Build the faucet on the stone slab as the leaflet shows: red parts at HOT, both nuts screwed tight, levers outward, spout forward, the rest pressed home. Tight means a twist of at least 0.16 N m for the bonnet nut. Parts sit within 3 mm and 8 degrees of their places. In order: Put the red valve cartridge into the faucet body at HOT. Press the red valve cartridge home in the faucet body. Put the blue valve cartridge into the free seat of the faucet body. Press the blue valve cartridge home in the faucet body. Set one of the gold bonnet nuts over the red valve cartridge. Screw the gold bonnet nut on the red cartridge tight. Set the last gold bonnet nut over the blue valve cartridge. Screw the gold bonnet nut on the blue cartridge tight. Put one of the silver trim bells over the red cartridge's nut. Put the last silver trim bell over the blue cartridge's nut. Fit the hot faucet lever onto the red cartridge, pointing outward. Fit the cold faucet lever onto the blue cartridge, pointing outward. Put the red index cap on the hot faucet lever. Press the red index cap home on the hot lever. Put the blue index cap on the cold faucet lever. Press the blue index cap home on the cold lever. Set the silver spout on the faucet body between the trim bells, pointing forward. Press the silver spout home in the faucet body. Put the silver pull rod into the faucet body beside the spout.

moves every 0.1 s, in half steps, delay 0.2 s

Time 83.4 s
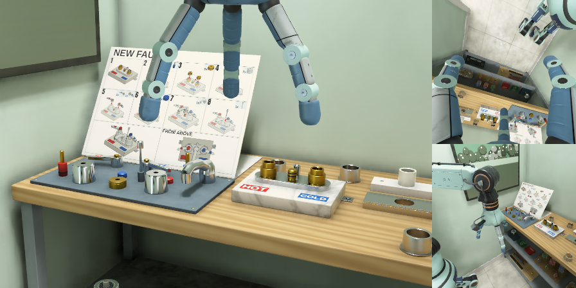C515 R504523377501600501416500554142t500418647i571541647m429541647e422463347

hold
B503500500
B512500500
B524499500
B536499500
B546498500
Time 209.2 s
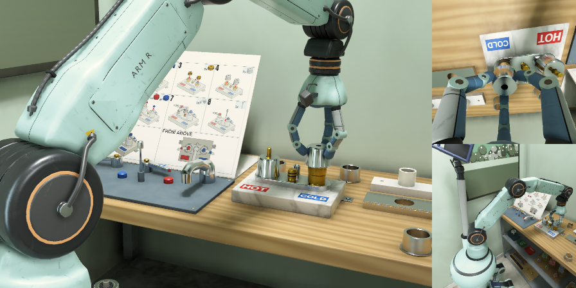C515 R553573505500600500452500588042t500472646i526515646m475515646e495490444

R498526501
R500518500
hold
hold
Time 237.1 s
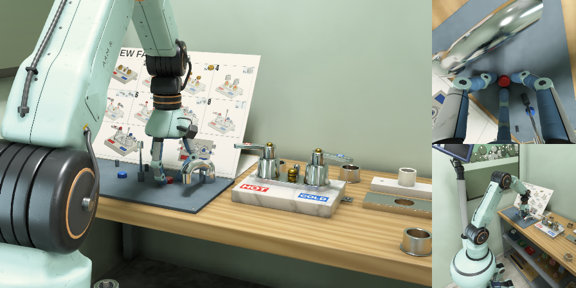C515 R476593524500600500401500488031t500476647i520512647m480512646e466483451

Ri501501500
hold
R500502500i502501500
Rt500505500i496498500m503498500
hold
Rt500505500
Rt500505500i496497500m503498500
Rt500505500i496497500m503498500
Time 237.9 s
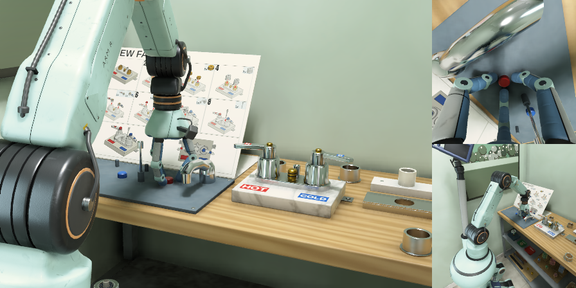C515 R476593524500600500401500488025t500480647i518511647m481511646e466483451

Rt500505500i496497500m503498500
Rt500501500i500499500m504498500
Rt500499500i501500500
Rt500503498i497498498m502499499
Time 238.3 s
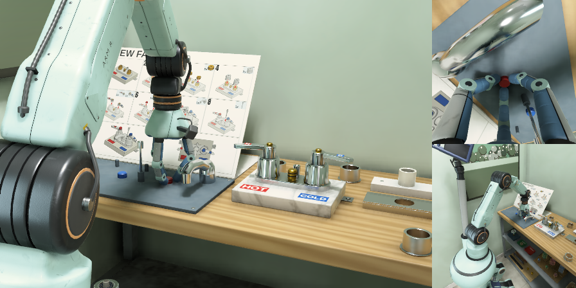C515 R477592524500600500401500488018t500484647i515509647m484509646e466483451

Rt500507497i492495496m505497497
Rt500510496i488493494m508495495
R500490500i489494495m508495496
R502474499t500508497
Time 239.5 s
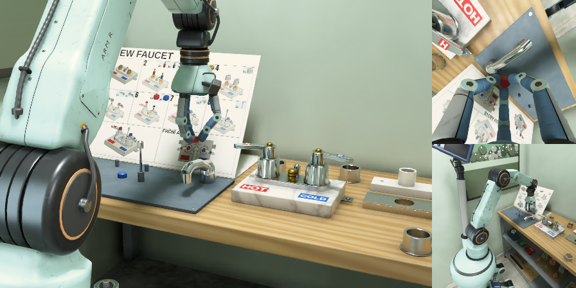C515 R497565521500600500401500511016t500485647i514509646m485508646e470477441

R615502485499536498500
R606516486499534498500
R583520490499528498500
R560516492500520500500
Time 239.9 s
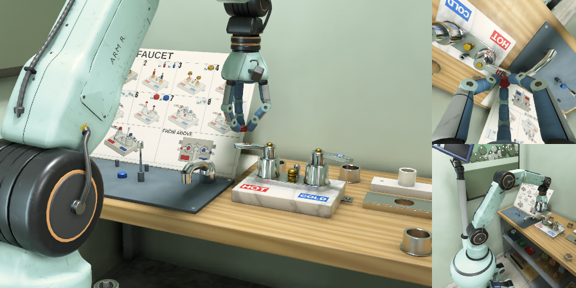C515 R521563517500600500407500537016t500485647i514509646m485508646e479481443

R530508496
R511504498501502497500
hold
hold
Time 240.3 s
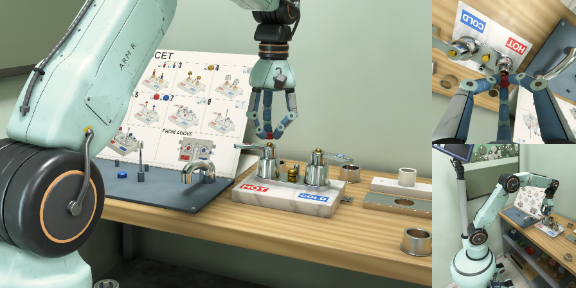C515 R530565516500600500411500545016t500485647i514509646m485508646e483484445

hold
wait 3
R502502499499500503500
R501508497
R502516499
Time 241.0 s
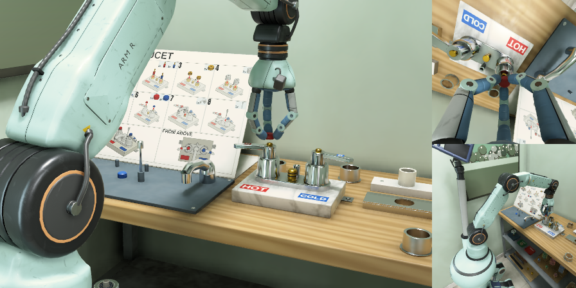C515 R530565516501600500411500545016t500485647i514509646m485508646e483484445

R500516500
R500512500
R500506500
hold
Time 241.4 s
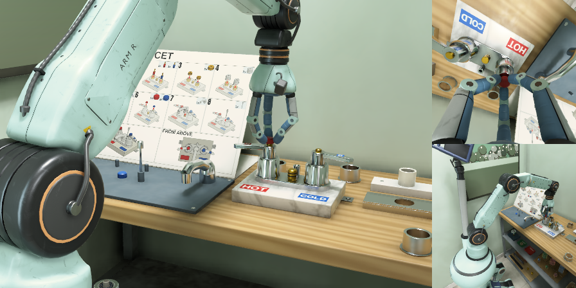C515 R530568516500600500411500545016t500485646i514508646m485508646e484485445

hold
hold
Rt500504498i495497498m504498498
Rt500501500i499500500m501500500
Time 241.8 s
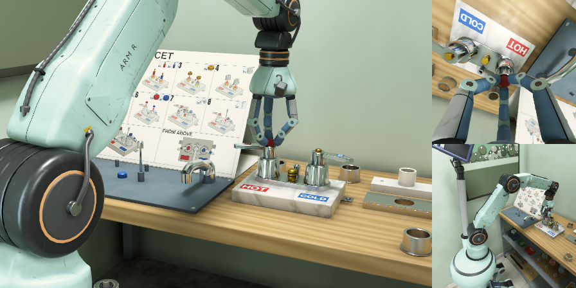C515 R530569516500600500411500545016t500485647i514508646m486508646e484485445

Rt500498500i502501500m498501500
Rt500496500i504502500m496502500
Rt500491499i507504499m493504500
Rt500491499i506504500
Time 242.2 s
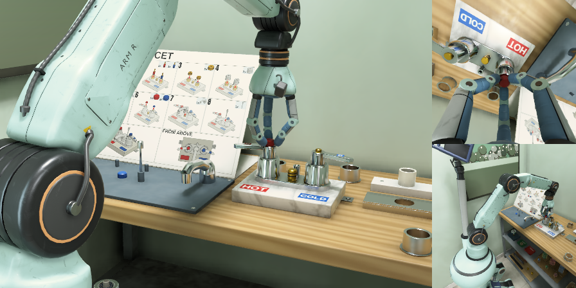C515 R530569516500600500411500545020t500482647i516509646m484509646e484485445

Rt500495500i503502501m497502501
hold
R500496500
R500490500
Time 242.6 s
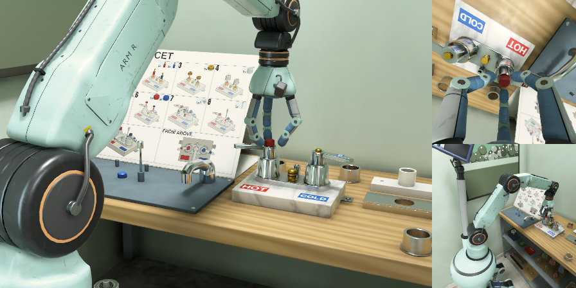C515 R530569516499600500411500545033t500475647i522512647m479512647e484485445

R500484500
R500482500
R500484500
hold
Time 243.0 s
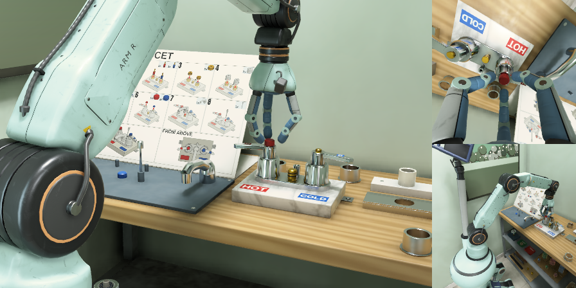C515 R530566516500600500411500545033t500475647i521512647m479512647e483484445

hold
hold
Rt500505500i494497500m505497500
hold
Rt500506500m505497500
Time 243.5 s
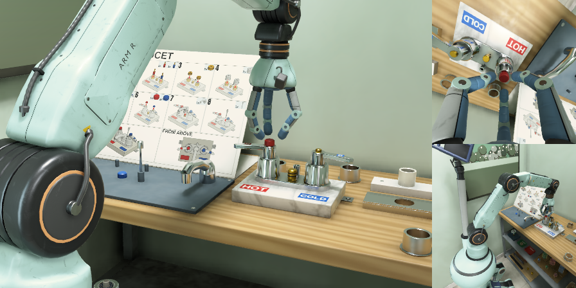C515 R530565516499600500411500545031t500476647i520511647m480512647e483484445

Rt500506500i494497500m505497500
Rt500505500i494497500m505497500
Rt500505500m505497500
Rt500505500i494496499m505497500
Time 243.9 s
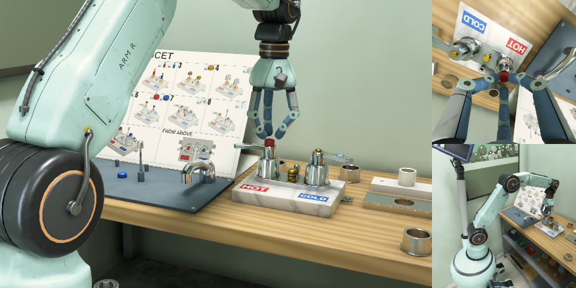C515 R530565516499600500411500545016t500484647i513508647m486508647e483484445

Rt500505500i494496499m505497500
Rt500505500m505497500
Rt500505500i495497500m506497500
Rt500505500m505497499
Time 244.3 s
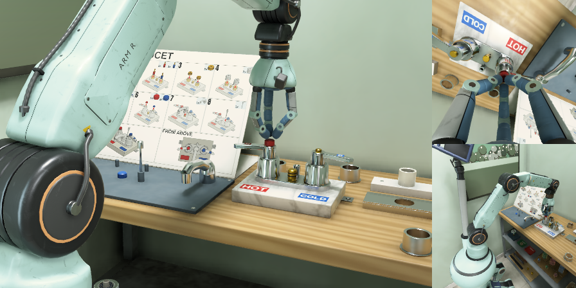C515 R530565516499600500411500545003t500489647i507504647m491505647e483484445

Rt500502499i498499499m503499498
R500502500t500505497i493496496m507496496
R500508500t500505497m508496496
R500514500m507496497
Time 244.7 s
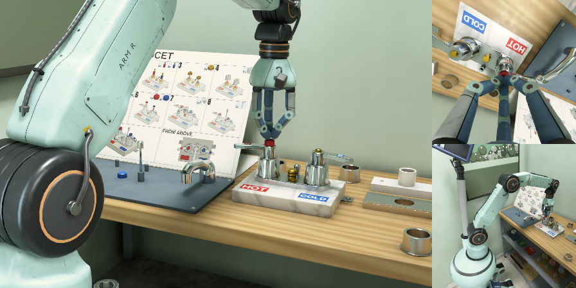C515 R530565516500600500411500545000t500492647i506503647m493504647e483484445

R500518500t500505498
R502526499
R502534499
R502540499t500508496i490496495m509496495
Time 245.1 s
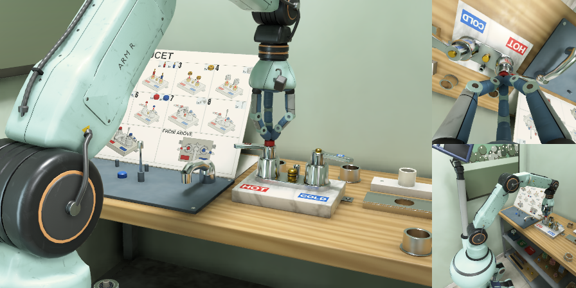C515 R530566516500600501411500545000t500491647i506502647m494503647e483484445

R502544499t500508497
R502548499
Ri491496496
hold
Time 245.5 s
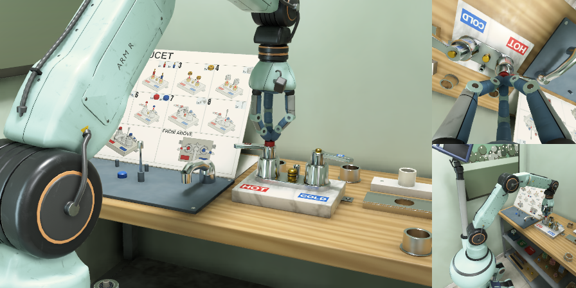C515 R530566516501600502411500545000t500492647i505503646m494504646e483484445

hold
R500532500t500505498i494496497m507496497
R500514500t500496499i503502499m498501499
R500484500t500486500i512507501m489506501
R494454501498502501500t500484500i516509501m485509501
R473450505500506500500i513508501
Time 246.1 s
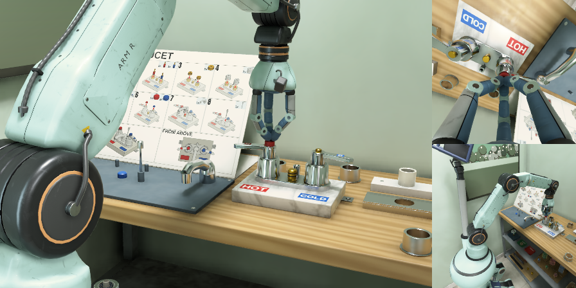C515 R530566516500600500411500545001t500491646i507503646m493504646e483484445

R448472510500512500500
R417490517500518500500m497502500
R391498521500524500500
R381500522500526500500
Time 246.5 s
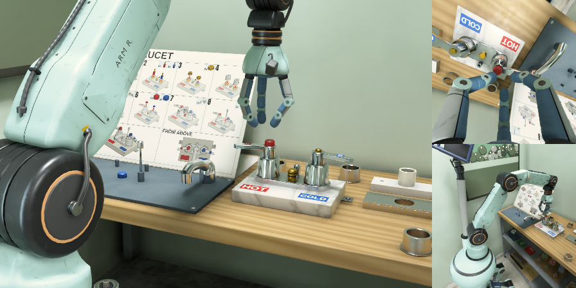C515 R522558517500600500414500551031t500476647i520512647m479512647e478480443

R375500526500528500500
R375500526500528500500
R379500524500526500500
R379500524501526502500
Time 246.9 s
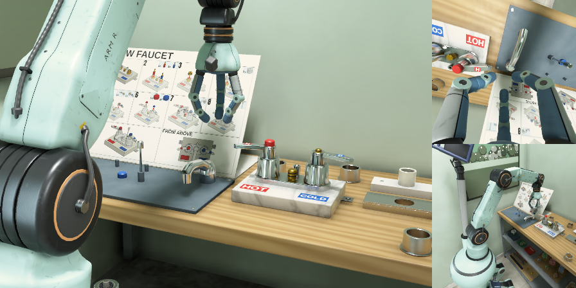C515 R496558523500600500426500567032t500476647i521512647m479512647e468477442

R375500526499528503500
R377508525498528501500
R385518522500526500500
R406544519501520502500
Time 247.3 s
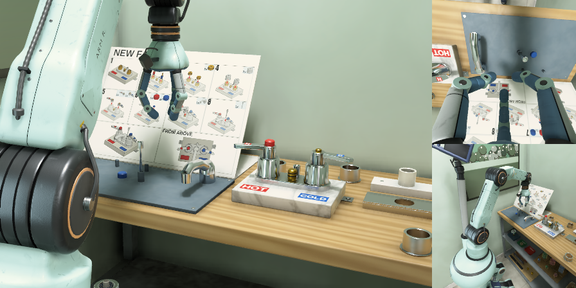C515 R469558528500600500441500581032t500476647i521512647m479512647e460477444

R434570514501514502500
R465590507501508502500
R488592503
R500582500
